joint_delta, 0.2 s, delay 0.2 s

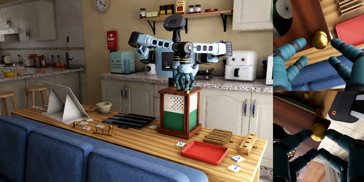R joints 120 3 -101 99 -61 78 80, 342 76 301, 0 0 -100, -99 -17 0, 24, tips 18 -20 131, 19 20 131, -19 6 127, -19 -8 127. L joints 105 31 -98 75 102 -93 -81, 554 163 301, 0 0 -100, 57 82 0, 40, tips 19 28 131, 19 -28 131, -19 -27 131, -19 27 131. Torso joints 719. Base. Camera 1861 416 556, -90 -38 -20, -38 92 -2

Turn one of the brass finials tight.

R502502511494505515468515t500492500i500507500m500519503r500483503 L526481519467514459492498t500500500i500500500r500500500 B500500500
